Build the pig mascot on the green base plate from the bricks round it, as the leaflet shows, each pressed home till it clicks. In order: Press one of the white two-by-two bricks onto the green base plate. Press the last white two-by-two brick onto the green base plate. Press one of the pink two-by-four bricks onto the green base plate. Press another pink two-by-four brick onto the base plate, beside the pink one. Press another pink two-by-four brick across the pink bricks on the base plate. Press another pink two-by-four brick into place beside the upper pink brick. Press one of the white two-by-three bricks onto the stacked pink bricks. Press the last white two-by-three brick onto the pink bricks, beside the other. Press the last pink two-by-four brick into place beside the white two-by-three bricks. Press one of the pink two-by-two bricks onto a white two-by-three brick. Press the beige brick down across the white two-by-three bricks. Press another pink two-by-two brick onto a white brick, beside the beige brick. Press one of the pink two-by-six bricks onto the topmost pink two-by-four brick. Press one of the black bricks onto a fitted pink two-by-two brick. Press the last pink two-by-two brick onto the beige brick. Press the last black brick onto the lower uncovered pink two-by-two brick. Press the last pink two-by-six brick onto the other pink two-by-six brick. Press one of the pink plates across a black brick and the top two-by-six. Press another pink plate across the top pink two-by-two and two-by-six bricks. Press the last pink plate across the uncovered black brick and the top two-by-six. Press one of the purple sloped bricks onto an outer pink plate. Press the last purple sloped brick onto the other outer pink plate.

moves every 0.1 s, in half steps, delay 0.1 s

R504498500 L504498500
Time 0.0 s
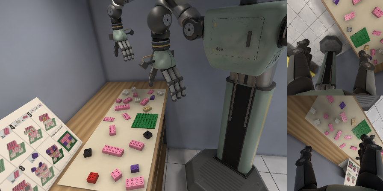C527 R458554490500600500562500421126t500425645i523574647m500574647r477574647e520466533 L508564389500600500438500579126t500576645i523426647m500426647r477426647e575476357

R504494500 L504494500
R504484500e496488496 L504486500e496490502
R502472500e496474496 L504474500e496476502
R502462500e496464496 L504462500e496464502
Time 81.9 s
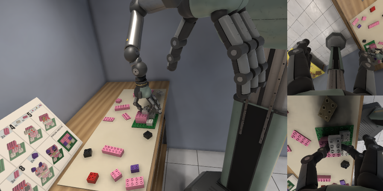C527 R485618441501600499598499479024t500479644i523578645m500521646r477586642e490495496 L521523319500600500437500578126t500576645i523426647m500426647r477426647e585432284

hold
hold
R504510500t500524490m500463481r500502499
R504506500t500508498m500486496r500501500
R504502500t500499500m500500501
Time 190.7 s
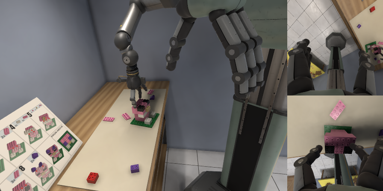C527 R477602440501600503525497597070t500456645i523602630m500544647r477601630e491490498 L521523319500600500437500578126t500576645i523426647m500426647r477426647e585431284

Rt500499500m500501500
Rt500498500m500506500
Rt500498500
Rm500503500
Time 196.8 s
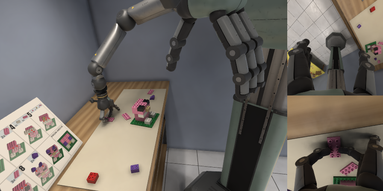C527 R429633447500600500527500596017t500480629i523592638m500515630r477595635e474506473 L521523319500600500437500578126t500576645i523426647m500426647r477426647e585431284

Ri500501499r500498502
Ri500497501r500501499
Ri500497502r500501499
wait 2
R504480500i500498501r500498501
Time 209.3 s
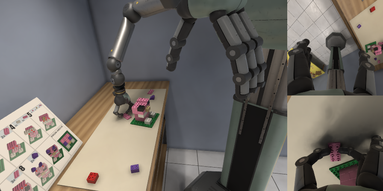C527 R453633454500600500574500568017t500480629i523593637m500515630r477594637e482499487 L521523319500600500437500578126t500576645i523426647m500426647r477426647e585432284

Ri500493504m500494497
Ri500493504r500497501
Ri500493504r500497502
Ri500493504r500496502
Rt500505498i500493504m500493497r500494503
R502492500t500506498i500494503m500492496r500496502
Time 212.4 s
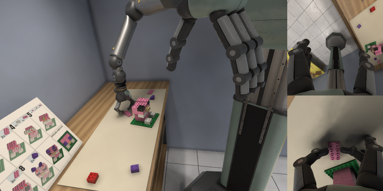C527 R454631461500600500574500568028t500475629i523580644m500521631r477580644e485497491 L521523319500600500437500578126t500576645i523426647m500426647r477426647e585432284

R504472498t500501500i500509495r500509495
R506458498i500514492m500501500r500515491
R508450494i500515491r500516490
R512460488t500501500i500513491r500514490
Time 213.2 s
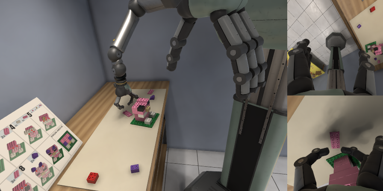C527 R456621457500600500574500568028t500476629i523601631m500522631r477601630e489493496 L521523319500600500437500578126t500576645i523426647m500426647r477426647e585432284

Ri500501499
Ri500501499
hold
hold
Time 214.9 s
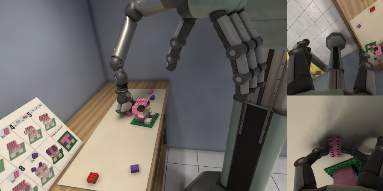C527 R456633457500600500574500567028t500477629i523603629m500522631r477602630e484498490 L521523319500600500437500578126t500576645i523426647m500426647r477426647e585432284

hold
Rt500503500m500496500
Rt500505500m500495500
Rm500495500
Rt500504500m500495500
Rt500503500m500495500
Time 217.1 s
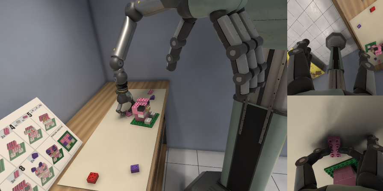C527 R456632458500600500574500567017t500480629i523586641m500515631r477586641e484498490 L521523319500600500437500578126t500576645i523426647m500426647r477426647e585432284

R502454500i500495503r500498501
R504434502i500495502r500496502
R504418500i500496502
R504412500
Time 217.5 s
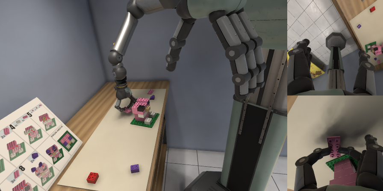C527 R456623457500600500574500567017t500480629i523582643m500515631r477584643e488494495 L520523319500600500437500578126t500576645i523426647m500426647r477426647e585432284

R508418496502498500500i500497501r500497501
R518426489504492498500
R531436477506484496500
R549444466508474496500r500498501
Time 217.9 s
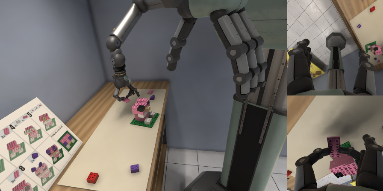C527 R458606456500600501572500569017t500480629i523578645m500515631r477580644e495488501 L521523319500600500437500578126t500576645i523426647m500426647r477426647e585432284

R561454458508468496500
R565464456506466494500
R563476458506466494500
R557488462506470494500
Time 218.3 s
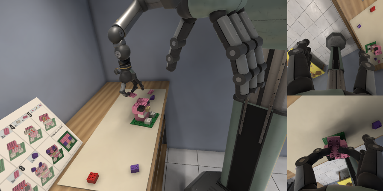C527 R469596448502600506555494583017t500480629i523577645m500515631r477578645e495488501 L521523319500600500437500578126t500576645i523426647m500426647r477426647e585432284

R545502471506476494500
R529518481506484496500
R516530489506492496500
R508540496506498496500
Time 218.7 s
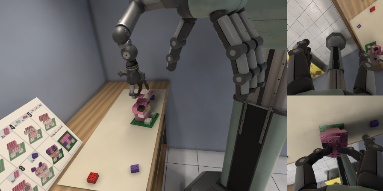C527 R479596442504599511539488591017t500480629i523577645m500515631r477578645e490490496 L521523319500600500437500578126t500576645i523426647m500426647r477426647e585432284

R504538498504500498500e475512475
R502526500e483504481
R502510500e494502490
R504502500
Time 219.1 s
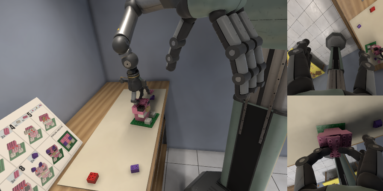C527 R479604441506599514538484591017t500480629i523577645m500515631r477578645e485493491 L520523319500600500437500578126t500576645i523426647m500426647r477426647e585431284

hold
hold
hold
hold
hold
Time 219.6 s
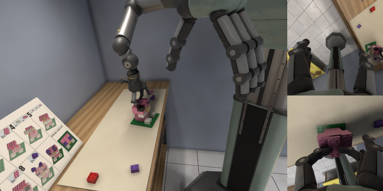C527 R479605441506599514538485591017t500480629i523577645m500515631r477578645e485493491 L521523319500600500437500578126t500576645i523426647m500426647r477426647e585431284

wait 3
R506500504502500500500
R506502506
R506502504
R506502504
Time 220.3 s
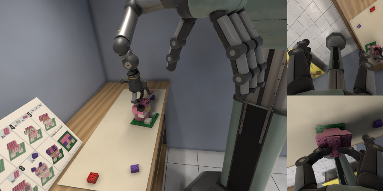C527 R480605442506599515538484591017t500480629i523577645m500515631r477578645e485493491 L521523319500600500437500578126t500576645i523426647m500426647r477426647e585431284

R504504502
R502506500
R502508500
R504510500
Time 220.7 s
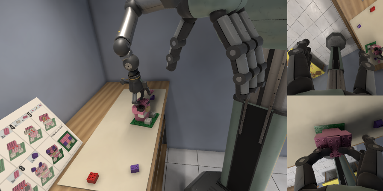C527 R480606443506599515537484591017t500481629i523577645m500515631r477578645e485493491 L521523319500600500437500578126t500576645i523426647m500426647r477426647e585431284

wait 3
R504502500t500502500m500494498
R504500500t500500501m500499500
R504498500t500499500m500501500
R502496500
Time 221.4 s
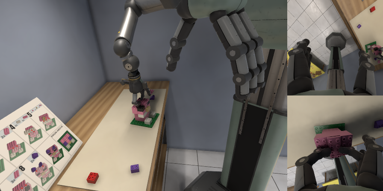C527 R480607443506599515537484591017t500481628i523577645m500516631r477578645e485493491 L521523319500600500437500578126t500576645i523426647m500426647r477426647e585432284

Rt500498500m500502500
R502494498500500502500t500497500i500505498m500504500r500505498
R504490500498500502500t500498501i500515492r500514492
R504488502492500504500i500517491r500517490
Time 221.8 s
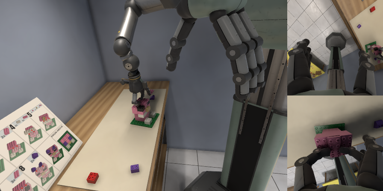C527 R480606442505599515538484591022t500479628i523580644m500519631r477580644e485493491 L521523319500600500437500578126t500576645i523426647m500426647r477426647e585431284

R504490504482500507500i500516490r500516489
R504492506478500509500i500512491r500512491
R504494504484500507500i500506495r500508493
R502496500m500500499r500505496
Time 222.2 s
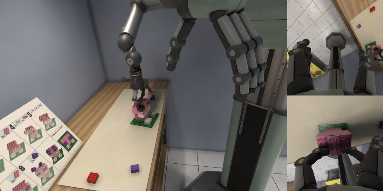C527 R480604443501600503538497592025t500478629i523597634m500520631r477598633e492490499 L521523319500600500437500578126t500576645i523426647m500426647r477426647e585431284

Ri500504496
Rr500502499
Ri500504496
Ri500502498
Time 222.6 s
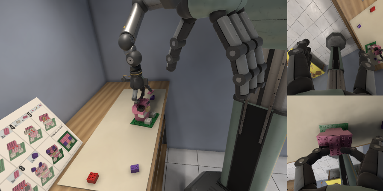C527 R480604443500600502538498592024t500478629i523598633m500520630r477603629e494489500 L520523319500600500437500578126t500576645i523426647m500426647r477426647e585432284

Rt500503500i500505496m500497500
R504498502498500500500t500505500m500495500
R504498502496500502500
Rt500504500m500495500
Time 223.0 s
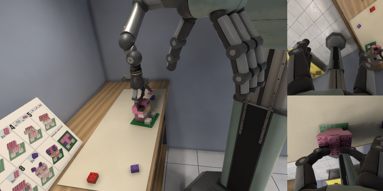C527 R480604443500600501538499592019t500481629i523600631m500517630r477602630e495489501 L521523319500600500437500578126t500576645i523426647m500426647r477426647e585431284

R504500500500500500500t500503500m500495500
Rt500503500m500495500
R502502500t500503500m500495500
R502504500t500504500m500495500
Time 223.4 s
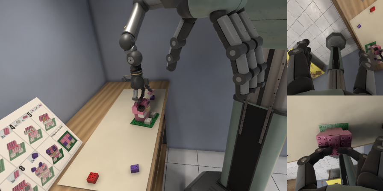C527 R480604443500600500538500592010t500484629i523602630m500512630r477602630e495489501 L521523319500600500437500578126t500576645i523426647m500426647r477426647e585431284

R502508500t500504500m500495500
R502510500t500504500m500495500
R502512500t500504500m500496500
R504516502t500503501
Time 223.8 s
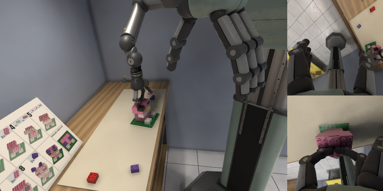C527 R480606443500600500538500592000t500489628i523602630m500506630r477602630e494489501 L521523319500600500437500578126t500576645i523426647m500426647r477426647e585431284

R504520502t500503501
R504524502
R504520504t500502502
R504520504
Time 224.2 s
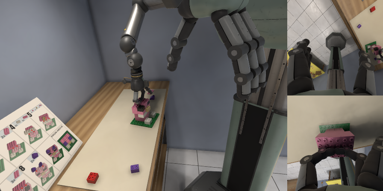C527 R480607442499600500538501592000t500492626i523602630m500505628r477602630e494490500 L521523319500600500437500578126t500576645i523426647m500426647r477426647e585431284

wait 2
R504512506t500492503m500508503
R504504506t500487504m500514504
R504498504t500481505m500516503
R504494502t500479504m500516503
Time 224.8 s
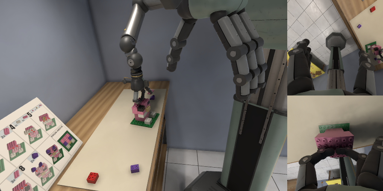C527 R480607443500600500538500592006t500487627i523602630m500511629r477602630e494490500 L521524319500600500437500578126t500576645i523426647m500426647r477426647e585432284

R504492500t500481503m500513502
R502490498t500485502m500504501
R502478498t500499500m500499500
R504466502t500506499
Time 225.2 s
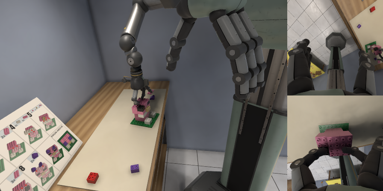C527 R480605443500600500538500592038t500468630i523602630m500524631r477602630e495489501 L521523319500600500437500578126t500576645i523426647m500426647r477426647e585432284

R504462510500506500500t500508499
R507464522500512500500
R509470540500522500500
R512478558500532500500t500502500
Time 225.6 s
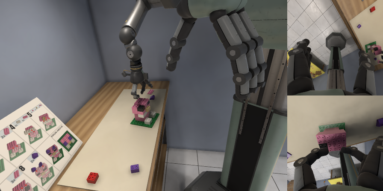C527 R481598446500600500544500590029t500475629i523602630m500522631r477602630e500487505 L521523319500600500437500578126t500576645i523426647m500426647r477426647e585431284

R514484568500538500500
R514490570500538500500e563484532
R514496568500538500500e563490528
R514498568500538500500e561486524
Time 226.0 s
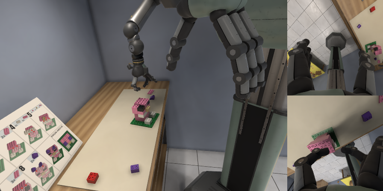C527 R483595461500600500567500574028t500476629i523602630m500522631r477602630e514482513 L521523319500600500437500578126t500576645i523426647m500426647r477426647e585431284

R516500570502538500500
R514502568500538502500
R514506570500538502500
R514506568500538500500i500501499
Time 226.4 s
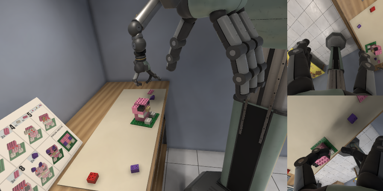C527 R486596476500600500586500551028t500477629i523602630m500522631r477602630e527478517 L521523319500600500437500578126t500576645i523426647m500426647r477426647e585431284

R514508568500538500500
R514510570502538500500e536498507
R514512570502538500500i500502498e536502507
R514516568500538500500e530506505
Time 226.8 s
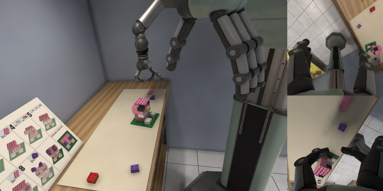C527 R488598491500600500597500524027t500477629i523601631m500522631r477602630e536476519 L521523319500600500437500578126t500576645i523426647m500426647r477426647e585431284

R514518568500538500500e522504503
R514522568500538502500e522508503
R514526566500536502500e514516502
R514532568500538500500e508524502
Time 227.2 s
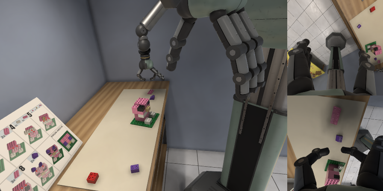C527 R491603506500600500600500495027t500477629i523601631m500522631r477602630e542478520 L521523319500600500437500578126t500576645i523426647m500426647r477426647e585431284

R512542568502538500500e502532502
R512552566502536500500
R510558550500528502500
R509556532500518502500
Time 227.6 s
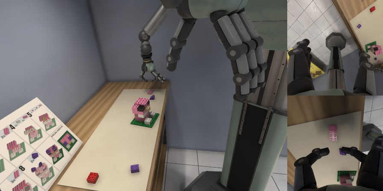C527 R493614521501600500595499468027t500477629i523601631m500522631r477602630e543484520 L521523319500600500437500578126t500576645i523426647m500426647r477426647e585432284

R507544516
R504528504502502500500
R502512500
hold
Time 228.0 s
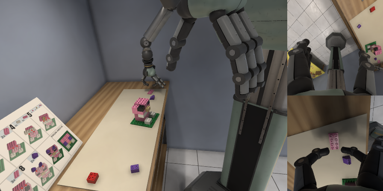C527 R493622524500600500593500463027t500477629i523601631m500522631r477602630e539490520 L521523319500600500437500578126t500576645i523426647m500426647r477426647e585432284

hold
hold
hold
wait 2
R500510498e496514498
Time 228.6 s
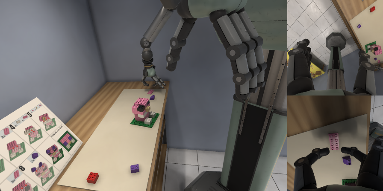C527 R494623524500600501593500463027t500477629i523601631m500522631r477602630e539490520 L521523319500600500437500578126t500576645i523426647m500426647r477426647e585432284

R498524496e490522496
R496532496e482526495
R498532500e490532496
R498526502e514544496
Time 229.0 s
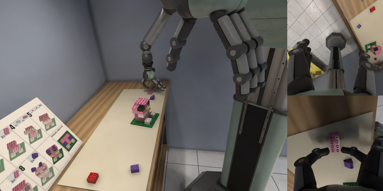C527 R493628523500600500593500463027t500477629i523601631m500522631r477602630e537494519 L521523319500600500437500578126t500576645i523426647m500426647r477426647e585431284

R504522500e534556495
R506516496e528542495
R506510498e514530496
R502500500500500500500
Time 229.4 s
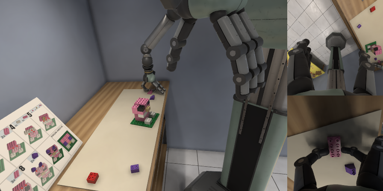C527 R493633523500600500593500463027t500477629i523601631m500522631r477602630e542504518 L521523319500600500437500578126t500576645i523426647m500426647r477426647e585432284

hold
hold
hold
Rt500501500i500502498m500498500
